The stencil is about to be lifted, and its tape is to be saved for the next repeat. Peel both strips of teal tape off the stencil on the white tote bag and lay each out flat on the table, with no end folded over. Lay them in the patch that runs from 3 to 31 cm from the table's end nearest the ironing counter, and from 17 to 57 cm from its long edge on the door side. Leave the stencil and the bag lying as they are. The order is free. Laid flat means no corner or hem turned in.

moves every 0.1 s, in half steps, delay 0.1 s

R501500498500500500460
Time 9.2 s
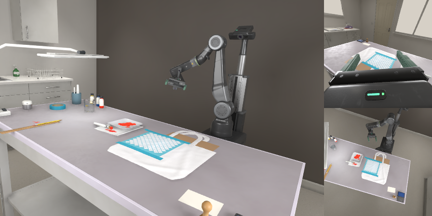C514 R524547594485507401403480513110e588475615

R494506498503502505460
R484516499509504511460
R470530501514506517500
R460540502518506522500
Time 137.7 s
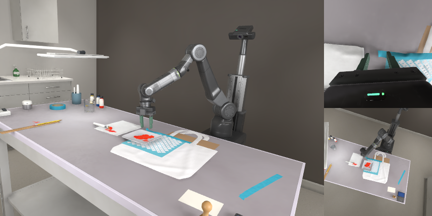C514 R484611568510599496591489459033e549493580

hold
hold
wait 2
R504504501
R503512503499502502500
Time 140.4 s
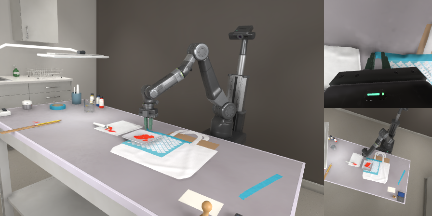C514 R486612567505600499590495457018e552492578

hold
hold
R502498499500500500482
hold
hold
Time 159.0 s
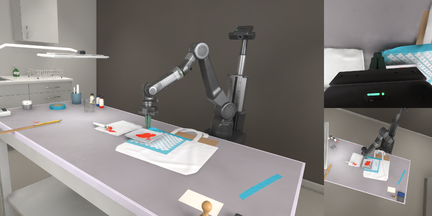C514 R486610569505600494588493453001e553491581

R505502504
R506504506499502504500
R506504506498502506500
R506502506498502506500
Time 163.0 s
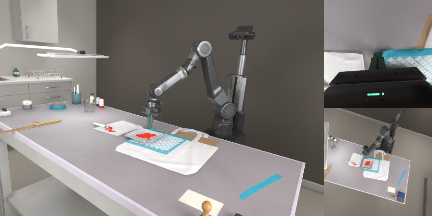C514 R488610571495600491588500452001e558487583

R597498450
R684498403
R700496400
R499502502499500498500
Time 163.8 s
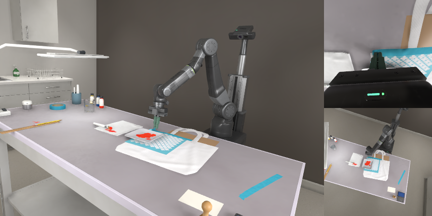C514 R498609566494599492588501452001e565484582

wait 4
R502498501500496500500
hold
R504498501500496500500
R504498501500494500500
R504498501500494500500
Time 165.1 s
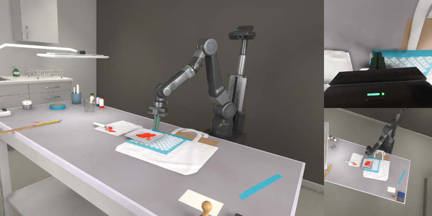C514 R498609566495600491590501457001e565484582

R504500501501496498500
R502500501500496500500
R502498501500494500500
R504498501500494500500
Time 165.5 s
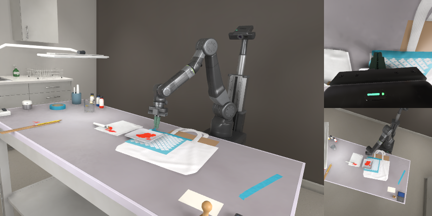C514 R498609566496600492592501461001e564484582

R504498501500496500500
R504498501500496500500
R504498501500496500500
R504500501500494500500
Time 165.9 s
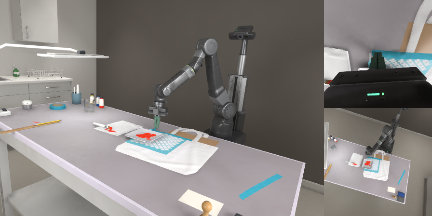C514 R499609566496600492593501465001e565484582

hold
R504500501502496501500
R504498501502494501500
R504498501500494500500
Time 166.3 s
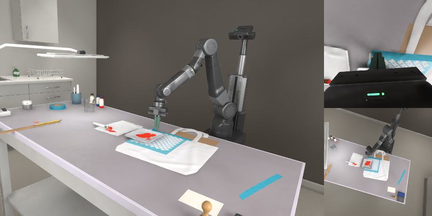C514 R499609566496600493595501468001e565484582

R504498501500496500500
R504498501500496500500
R504498501501494498500
R504500501501494498500
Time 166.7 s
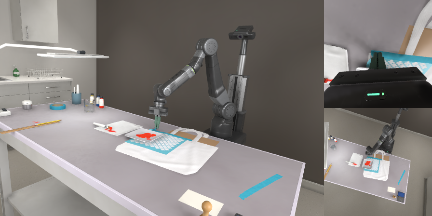C514 R499609566497600492596501471001e565484582

R502500501500496500500
R502498501500496500500
R504498501500494500500
R504500501500494500500
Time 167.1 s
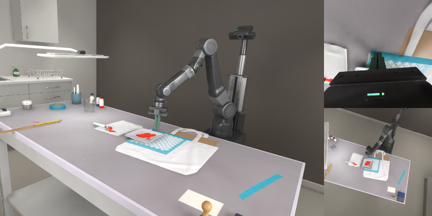C514 R499609566498600492597500474001e564484582

R504500501502496501500
R504498501502496501500
R504498501500494500500
R504498501500494500500
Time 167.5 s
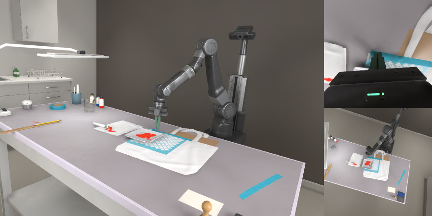C514 R500609566498600493598500478001e565484582

R504498501500496500500
R504498501500496500500
R504500501500494500500
hold
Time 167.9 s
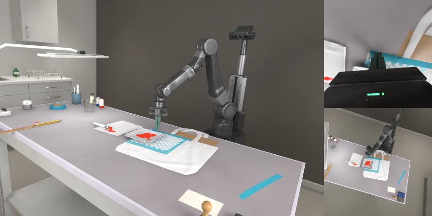C514 R500609566498600493598500482001e565484582

R504498501500496500500
R504498501502494501500
hold
R504500501500496500500
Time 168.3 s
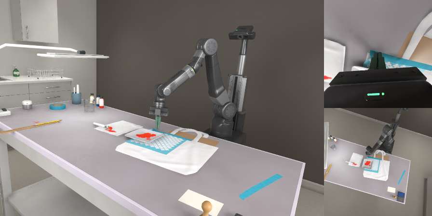C514 R500609567499600494599500485001e565484582

R504498501500496500500
R504498501500496500500
R504498501500496500500
R504498501501496498500
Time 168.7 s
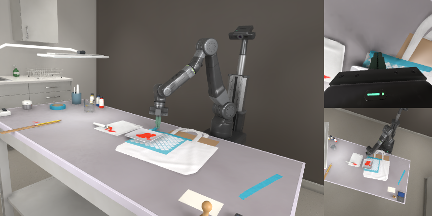C514 R501609567499600493599500488001e565484582

R504498501501496498500
R504500501500496500500
R504500501500496500500
R504498501502496501500
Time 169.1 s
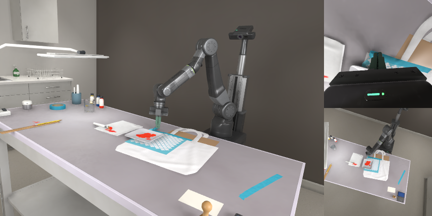C514 R501609567500600494600500490001e565484582

R504498501502496501500
R506498502500496500500
R504498501500496500500
R504498501500496500500
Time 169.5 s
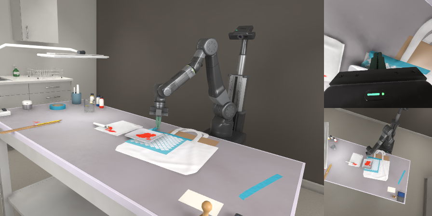C514 R501609567500600494600500494001e565484582

R504500499500494500500
R504500501
R504498501500496500500
R506498502500496500500
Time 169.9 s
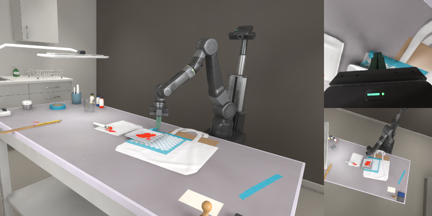C514 R501609567500600494600500497001e565484582

R506498502500496500500
R504498501502496501500
R504498501502496501500
R504500501500496500500
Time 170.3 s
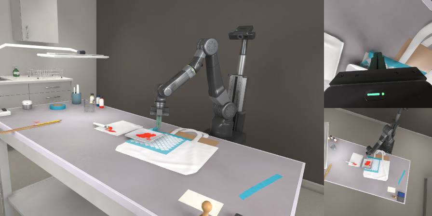C514 R502609567500600495600500500001e565484582

R504500501500496500500
R504500501501496498500
R506498502501494498500
hold
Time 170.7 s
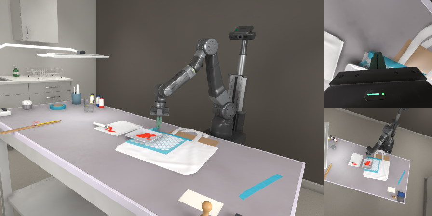C514 R502610567500600495600500503001e565484582

R504498501500496500500
R504498501500496500500
R504498501502496501500
R504500501502496501500
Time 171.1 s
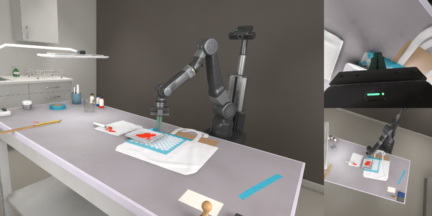C514 R502609567501600495600500506001e565484582

R504500501500496500500
R506498502500496500500
hold
hold
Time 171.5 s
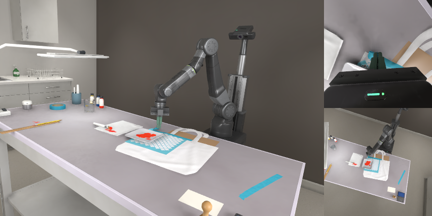C514 R502609567500600496600500508001e566484582

R502500501
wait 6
R504498501500498500500
R504498501500496500500
R504498501500496500500
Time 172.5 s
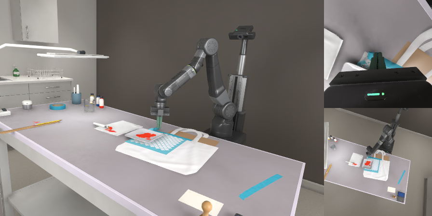C514 R503609568500600496600500509001e566484582

R504498501500496500500
R504498501500496500500
R504500501500496500500
R504500501502496501500
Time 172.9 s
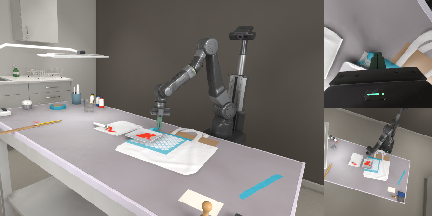C514 R503609568501600496599500512001e566484582

R504498501502496501500
R504498501500496500500
R506498502500494500500
hold
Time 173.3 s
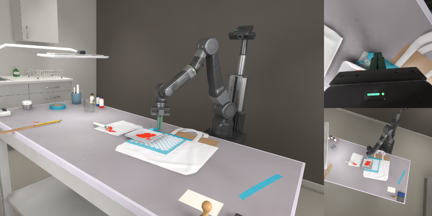C514 R503609568500600496599500515001e566484582

R504498501500496500500
R504500501500496500500
R504500501500496500500
R502498501
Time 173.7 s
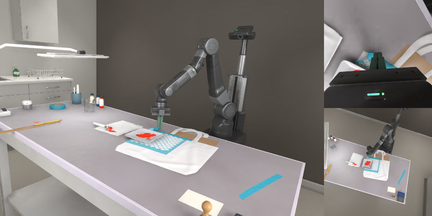C514 R504610568501600496598500518001e566484582

hold
hold
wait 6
R510500501502500501500
R517500499
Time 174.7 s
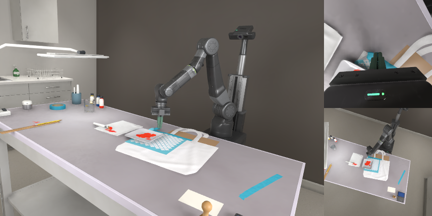C514 R503609568501600496598500519001e566484582

R520498498502502501500
R520498498504502501500
R520500498
R518500495502502501500
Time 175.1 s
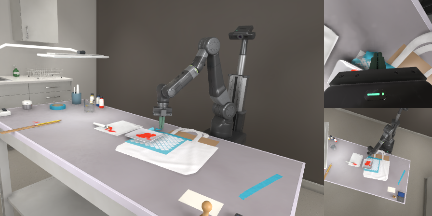C514 R507609567500600499598500518001e569482581

R520500498502502501500
R520500498502502501500
R518500495502502501500
R518500495501502502500
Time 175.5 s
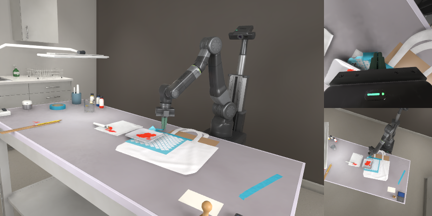C514 R510610566499600500599501516001e571482581

R518498497501502504500
R518498497501502504500
R520500498501502504500
R518500495501502504500
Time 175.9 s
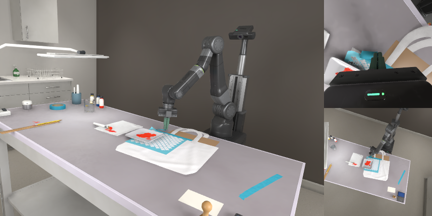C514 R514610565497600501599503515001e574481581

R518498495501502504500
R518498495501502504500
R518500497501502504500
R518500497501502502500
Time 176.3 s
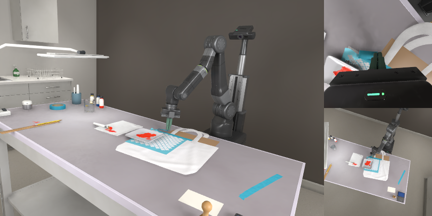C514 R517610564493600502599506513001e577480581

R516498496501502504500
R518498495501502504500
R518500495501502504500
R518500497501502504500
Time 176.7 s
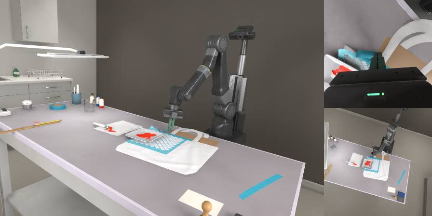C514 R521610563490599503599510512001e580479581

R518500497501502504500
R518498495
R516498494501502502500
R514498496501502504500
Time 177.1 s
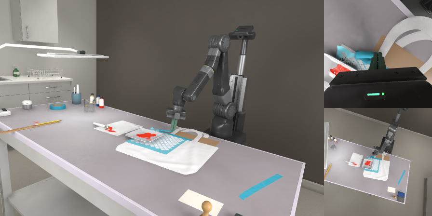C514 R524610562488599504599512510001e583478581

R511500499
hold
hold
hold
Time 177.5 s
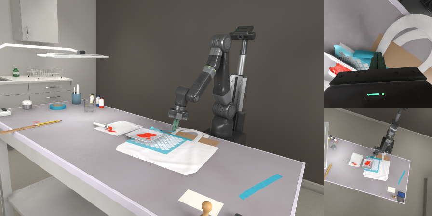C514 R525610562486599504599514509001e584478581

R507500498502502501500
R514498494
R519498493501502502500
R518500495
R518500495502502501500
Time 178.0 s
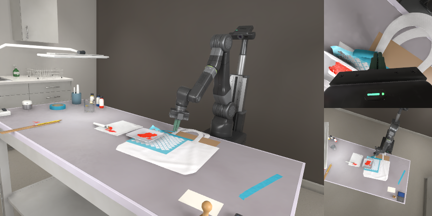C514 R528610561485599506599515508001e586477581

R517498493502504501500
R517498493
R516500494499502502500
R516500494501504502500
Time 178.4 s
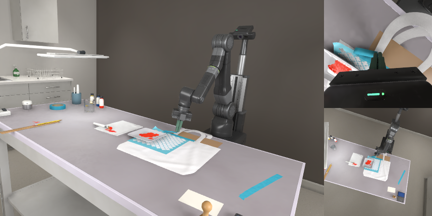C514 R531610559484599507599515506001e588477580

R518498495
R517498493502502501500
R517500493499502502500
R517500493499504502500
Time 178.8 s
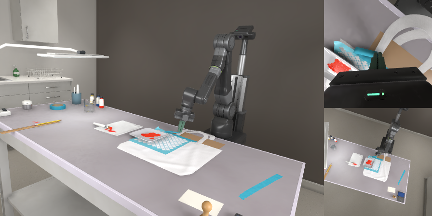C514 R534610558483598508599516504001e589477580

R518498495502504501500
R516498494
R516500494500502500500
R516500494500504500500
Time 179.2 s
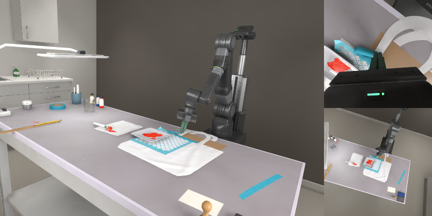C514 R537610556483598509598517502001e591476580

R517500493
R517498493500502500500
R519498493500502500500
R518500495500504500500
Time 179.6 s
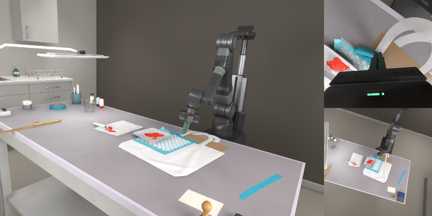C514 R541610554482598510598518500001e593476579

R516500494
R517498493500502500500
R517498493502502501500
R517500493502504499500
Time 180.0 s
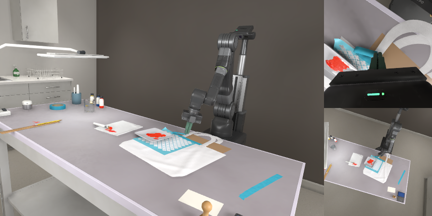C514 R544610553483598510598518499001e594476579

R516500494501504498500
R516500494
R516498494500502500500
hold
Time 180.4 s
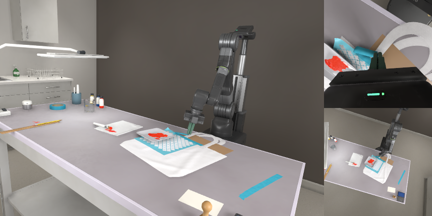C514 R547610552483598512598517497001e595476579

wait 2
R502500501
hold
R502500499500502500500
R501500498499506498500
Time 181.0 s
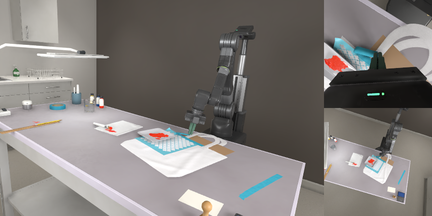C514 R549610551483598512598517496001e596476579

R499500498497508497500
R499498498497508497500
R501498496499508498500
R501500496499508498500
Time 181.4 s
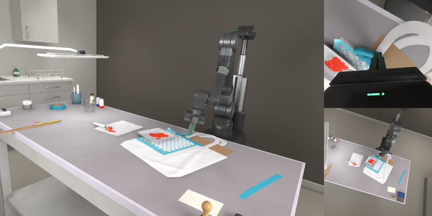C514 R548609550486598511598515490001e595476578

R501500498497508497500
R499498498497510497500
R501498498499510496500
R501500496499508496500
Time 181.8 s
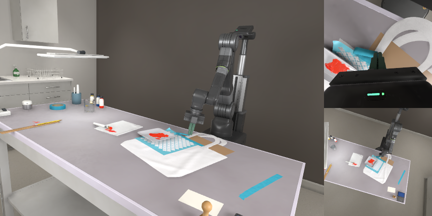C514 R548609550489599510598513483001e594476578

R499500496497508497500
R499500498497508497500
R501500498497508497500
R501500496499510498500
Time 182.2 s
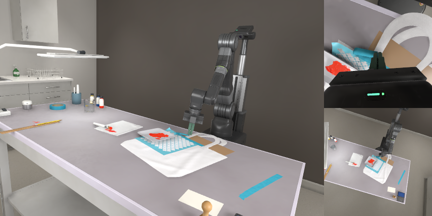C514 R548610549491599510597510478001e594476578

R501498496499510498500
R501498498497508495500
R499498498497508495500
R499500496497508497500
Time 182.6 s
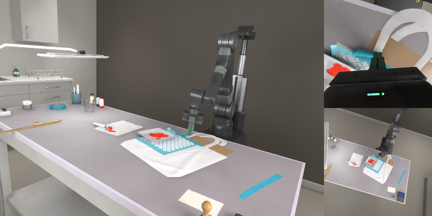C514 R548609548495600508595507471001e593477578

R501500496499508498500
R501500498499508498500
R501500498497510497500
R501500496497508497500
